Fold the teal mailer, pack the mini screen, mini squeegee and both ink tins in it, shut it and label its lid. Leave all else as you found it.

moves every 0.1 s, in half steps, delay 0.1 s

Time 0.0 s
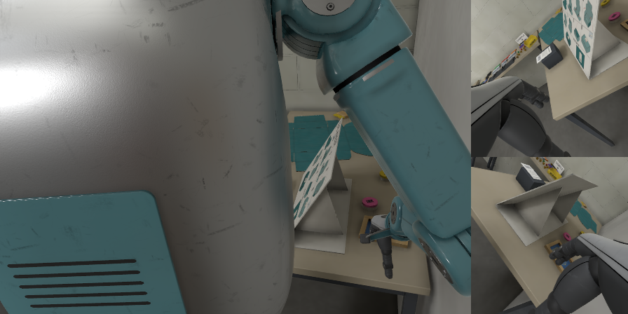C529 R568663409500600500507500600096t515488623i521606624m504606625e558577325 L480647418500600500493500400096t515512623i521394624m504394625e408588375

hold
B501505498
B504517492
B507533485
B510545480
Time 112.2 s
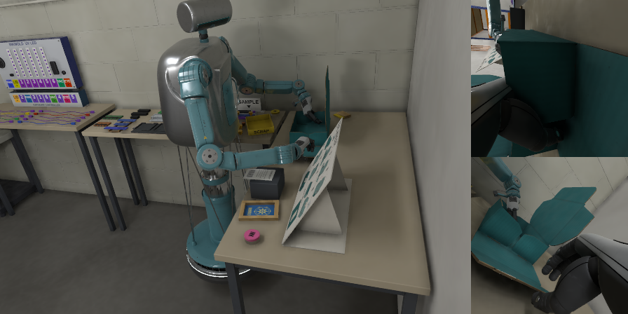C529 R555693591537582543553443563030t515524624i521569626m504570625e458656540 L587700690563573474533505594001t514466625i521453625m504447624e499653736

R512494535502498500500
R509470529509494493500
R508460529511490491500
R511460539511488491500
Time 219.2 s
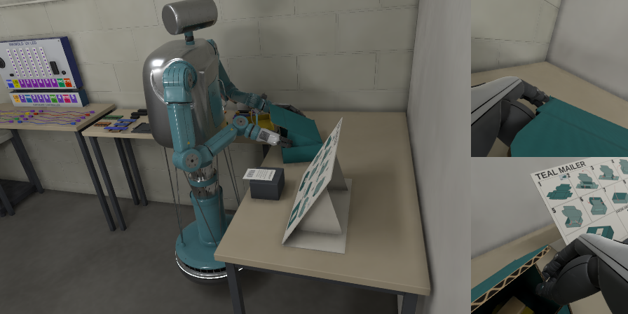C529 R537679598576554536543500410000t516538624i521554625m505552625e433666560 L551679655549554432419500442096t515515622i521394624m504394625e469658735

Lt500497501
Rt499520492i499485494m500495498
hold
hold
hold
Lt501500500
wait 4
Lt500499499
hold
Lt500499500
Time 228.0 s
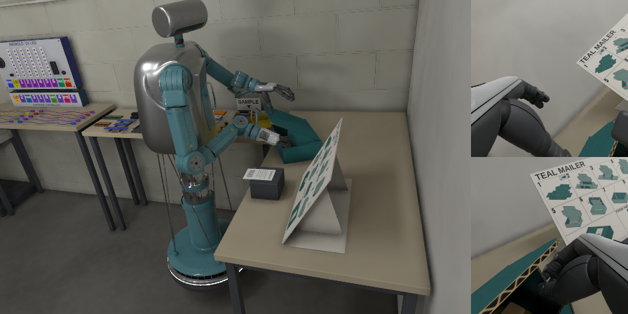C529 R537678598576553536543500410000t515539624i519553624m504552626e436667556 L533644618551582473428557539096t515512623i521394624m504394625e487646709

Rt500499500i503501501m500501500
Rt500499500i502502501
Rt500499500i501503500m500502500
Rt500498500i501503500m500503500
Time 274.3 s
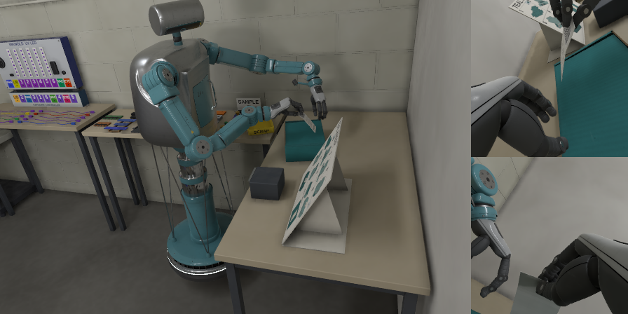C529 R554655621580556522560422482000t516539624i521549625m505551623e447659567 L578672647498600499474501596035t515478624i521428625m504428625e516621710

R512502515
Rt502508497i499493497
Rt501506498i500494498m500498499
R500502500
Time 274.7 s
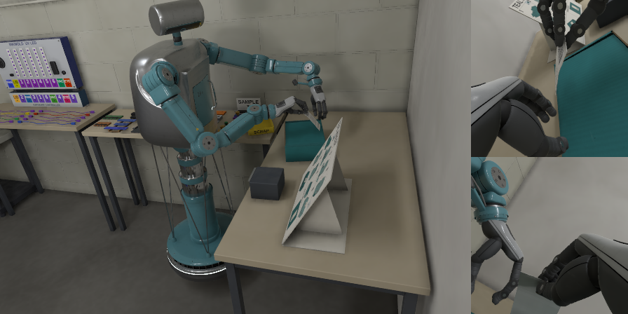C529 R558656627580556522560422483000t516539624i521549625m505551623e451658572 L578672647498600499474501596035t515478624i521428625m504428625e516621710

R500516500500492500500
R498532500498484500500
R496540500498486500500
R492540501
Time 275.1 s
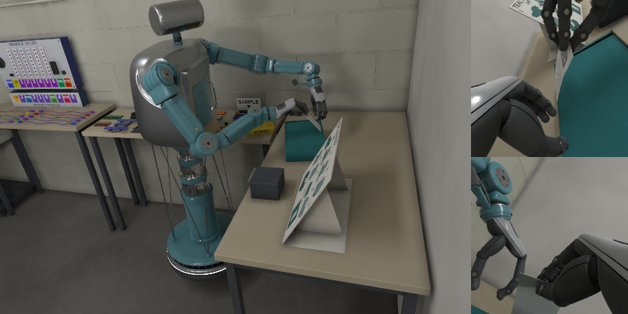C529 R558659627578556526561421487000t516538624i522549625m504551623e450658570 L578672647497600499474501596035t515478624i521428625m504428625e516621710

R486538504
R480536504 L500500496
R478536503 L488504465
R478536503e470516516 L476508430
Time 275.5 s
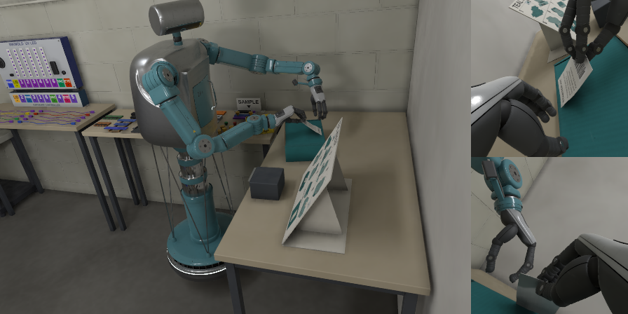C529 R555667628578556528561422489000t516538624i522549625m504551623e446661571 L578672646497600499474501596035t515478624i521428625m504428625e516621710

R478536503 L470512415
R478536503 L472512419
R486524502 L479522442
L486530469
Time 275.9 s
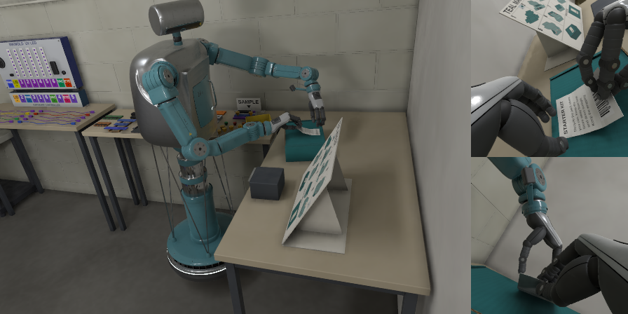C529 R551675628578556528561422489000t516538624i522549625m504551623e440663574 L572675630497600499474501596035t515478624i521428625m504428625e516623701

L493534491
R500500500 L494532499
L498520500
L498512502500502500500
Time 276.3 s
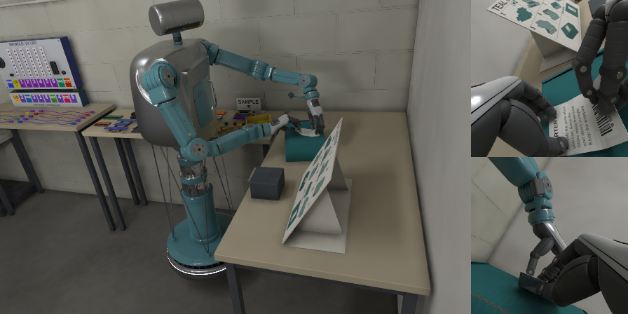C529 R550676628578556528561422489000t516538624i522549625m504550623e440664574 L570680626498600498474501596035t515478624i521428625m504429625e515625698

Lm500498501
Lt500500501
hold
Lm500497501
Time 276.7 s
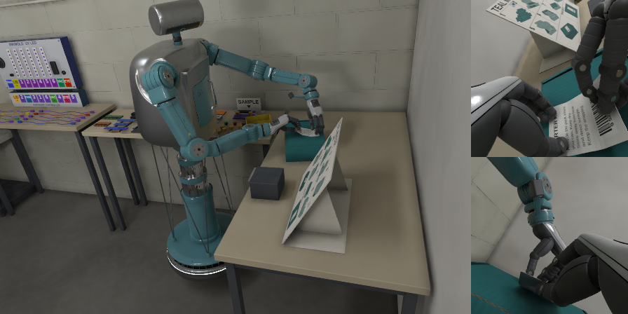C529 R550676628578556528561422489000t516538624i522549625m504550623e440664574 L570680626498600498474501597035t515478624i521428625m504429625e515625698

L498514502
R504502498
Lt500501500
Lm500498501
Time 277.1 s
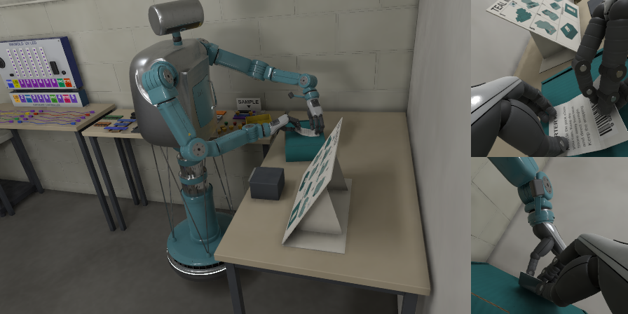C529 R550676628578556529561422489000t516538624i522549625m504550623e440664574 L570680626498600498474501597035t515478625i521428625m504428625e515625697

hold
hold
Rt500504499i499497499m500499500 Lm500497501
Rt500501500i500499500m500499500
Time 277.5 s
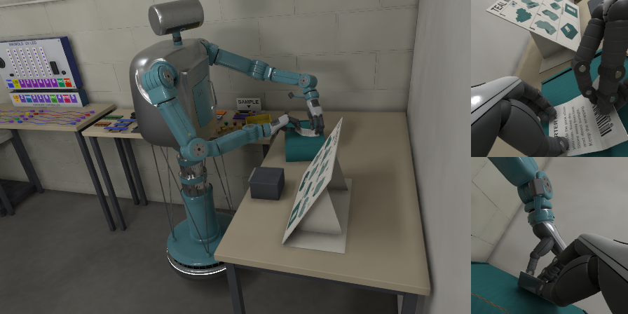C529 R550676628578556529561422489000t516538624i522549625m504550623e440664574 L570680626498600498474501597035t515478624i521428625m504428625e515625697

Rt500499500i500501500m500501500 Lm499497502
Rt500499500i500502501m500502500
Rt500498500i500503501m500503500 Lm500496502
Rt500498499i500505501m500504500 Lm500496502
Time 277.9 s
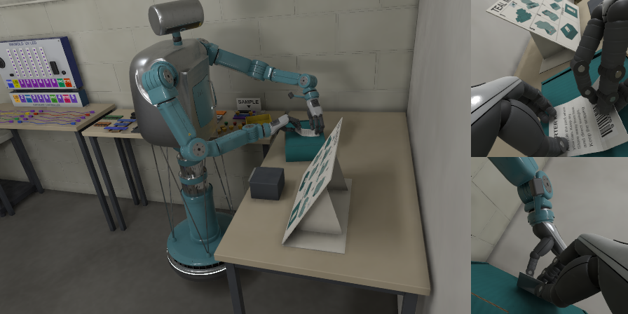C529 R550676628578556528561421489000t516536624i522549625m504551623e440664574 L570680626498600498474502597035t515479624i521428625m504429625e515625698

Rt499492500i500512501m500509501
Rt499487500i500516501m500512502 Lm500495502
Rt498486500i500514500m500510502
Rt499489499i500508499m500506501
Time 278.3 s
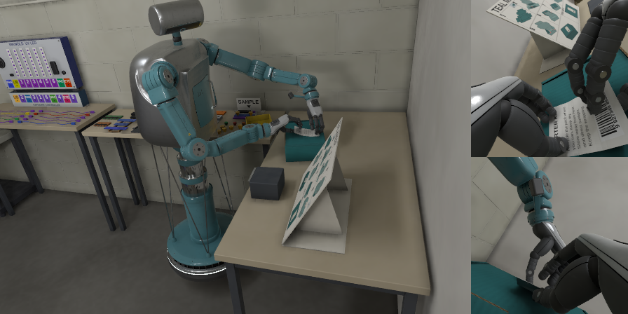C529 R550676628578556528561421489021t516526624i522562627m504562625e440664574 L570680626498600498474502597035t515479624i521428625m504429625e515626698

Rt499493499
hold
Rt499499500 Lm500494501
Lt499501500
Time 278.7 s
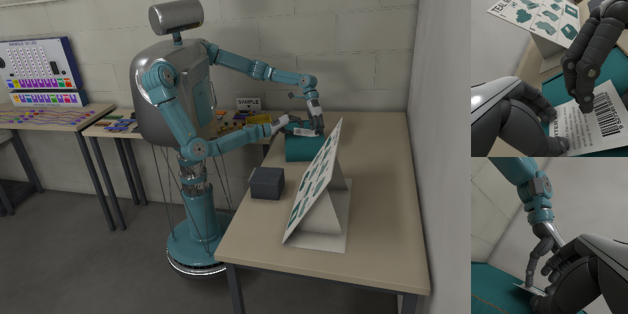C529 R551676628578556528561421489032t515519623i522566626m504566625e440664574 L570680626498600498474502597036t516479624i521428625m504428625e515626698

Rt500501501
Rt500503501 Lm499495502
Rt501505501 Lt499501501
Rt501506500
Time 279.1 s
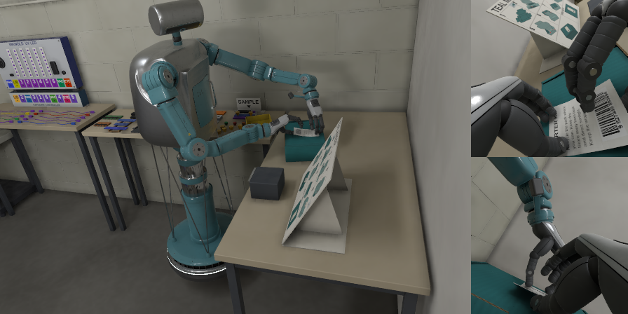C529 R550676628578556528561421489030t515521624i522566626m504566625e440664574 L570680626498600498474502597036t515478624i521428625m504427625e515626698

R492500501t500506500 Lt499501501
R472500505t500504500
R456494505
R450478502 Lm500496501
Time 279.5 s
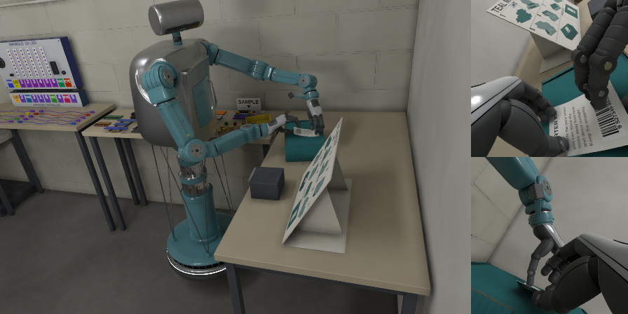C529 R546676629578556528561422489024t515527625i522566626m504566625e438664574 L570680626498600498474502597036t515478625i521428625m504427626e515625698

R446466484
R442462453
R441464426 L498508504t498502499m500497501
R441468414502500500500 L496494504e504494516
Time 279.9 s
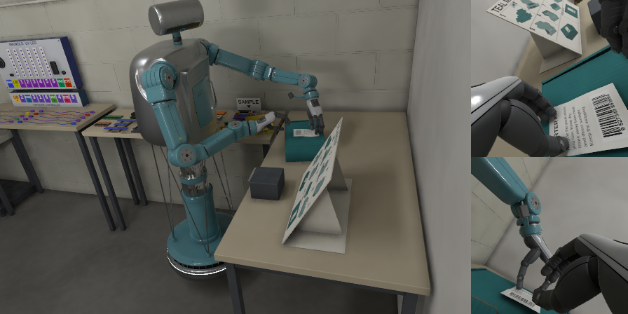C529 R534669622578556528561422489024t515527625i522566626m504566625e428664565 L570680626498600498474501597036t515478625i521428625m504426625e515625698

R440470415 L482486504m500498501
R438470415 L454486505t501500500m500500501
R450474431 L443502509t501499500m500503499
R476488465 L464518506
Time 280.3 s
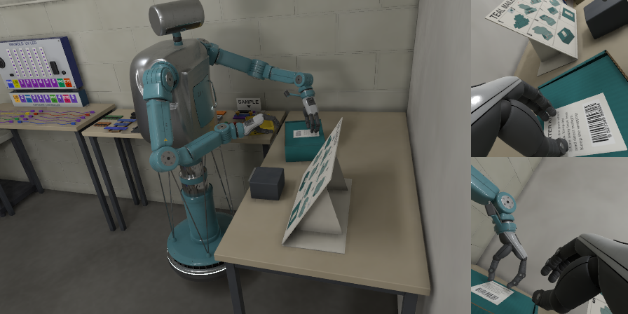C529 R522663606577556529561422488024t515527625i522566626m504566625e415657547 L566678627498600498474501597039t514480624i521428625m504424627e515626704

R497500490500500500500 L488520501
L498512500
R500500500 L498502502
L496490502
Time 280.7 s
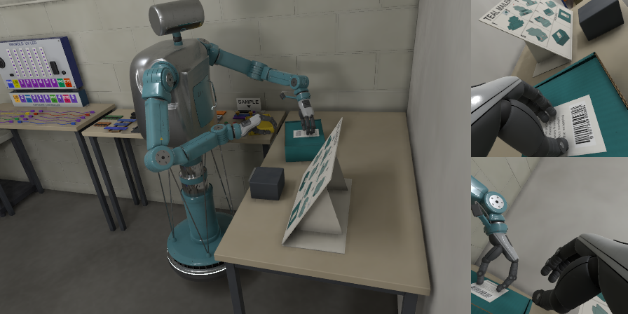C529 R519662601577556529561422488024t515527625i522566626m504566625e411654543 L561681627498600498474502597036t515479624i521428625m504427625e513629708

L482484504
L456488505
L444504507
L464518504
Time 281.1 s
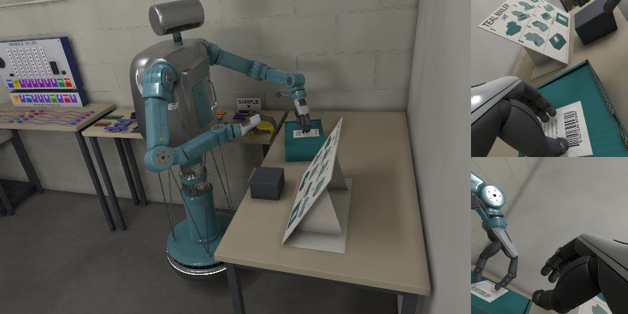C529 R519661601577556529561422488024t515527625i522566626m504566625e411654543 L554678628498600498474501597036t515479624i521428625m504427625e513629712

L488520501
L500512500
L500506500
hold
Lt501499500
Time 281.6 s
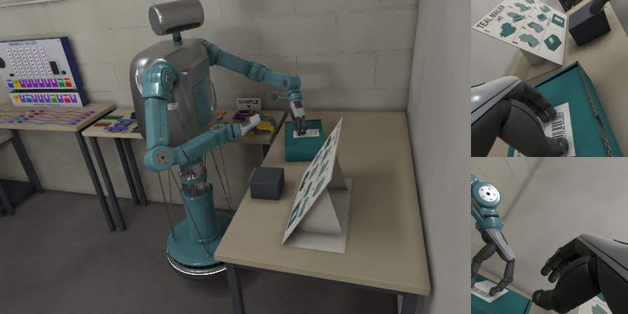C529 R519661601578556529561422488024t515527625i522566626m504566625e411654543 L552681629498600498474502597036t515479624i521428625m504428625e511631714

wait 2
Rt500495500i500505500m500505500 L498472516t501506501i500494501m501493501
Rt500490500i499510500m500511500 L496440537502500502500t501513500i500488500m501485500
Rt500485500i499515500m500515500 L495438563t500517500i500484500m500483500e502468564
Rt500483500i500517500m500517500 L490458584t500512500m500489500
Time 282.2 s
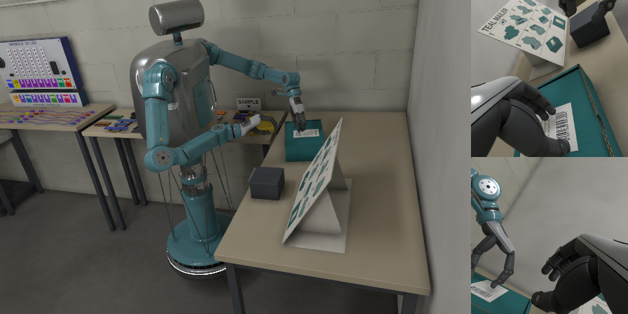C529 R519662601577556529561422488033t515523625i521571626m504571625e411654543 L551675632498600499474501597048t516484625i521422626m505421626e512629718

Rt500482500i500517500m500517500 L489468594t500506500m500496500
Rt500482500i500517500m500518500 L491472596
Rt500482499i500514500m500518500 L491474596
Rt500487498i500510499m500514500 L490474588
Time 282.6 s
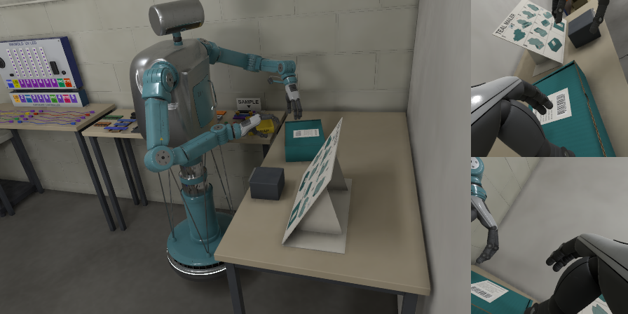C529 R519661601577556529561422488077t515501625i521593626m504593626e411654543 L549667651498600499474501597070t515496625i521411625m504410625e508624736

Ri500507498 L494484555
Rt500497499 L498494520
hold
hold
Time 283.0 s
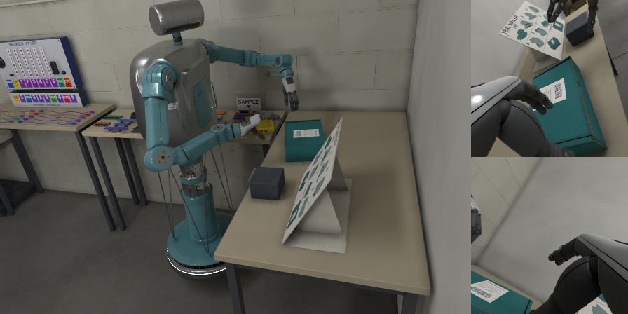C529 R519661601578556529561422488096t515489623i521602625m504606626e411654543 L548663664498600499474501597070t515496625i521411625m505411625e503621746

hold
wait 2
R500500502
hold
hold
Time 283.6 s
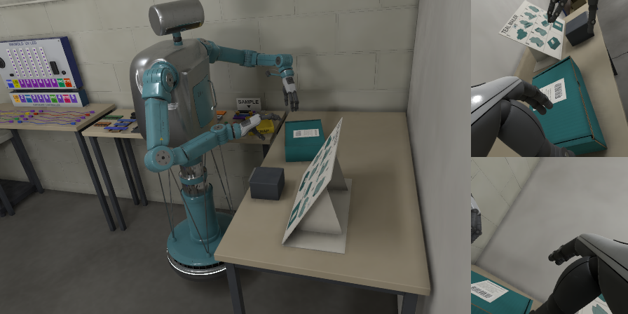C529 R519662602577556529561422488096t515488623i521602625m504607626e411654543 L548663663497600499474500597070t515496625i521411625m505411625e504621746

hold
hold
hold
hold
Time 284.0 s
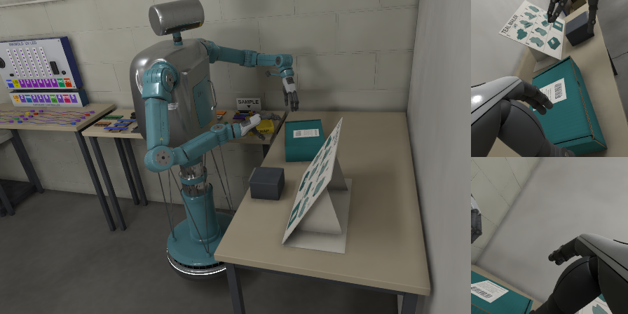C529 R519661602578556529561422488096t515488623i521602625m504607626e411654543 L548663663497600499474500597070t515496625i521411625m505411625e504621746

hold
hold
hold
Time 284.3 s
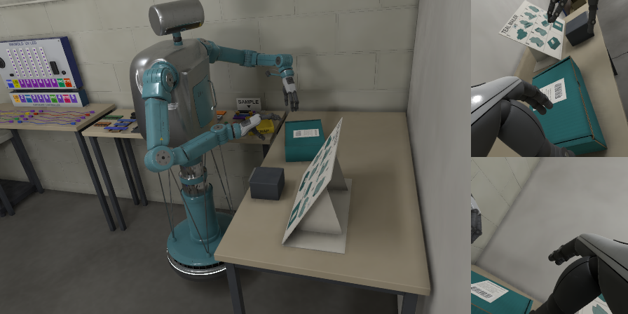C529 R519661602578556529561422488096t515488623i521602625m504607626e411654543 L548663663497600499474500597070t515496625i521411625m505411625e504621746

hold
hold
hold
hold
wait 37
done
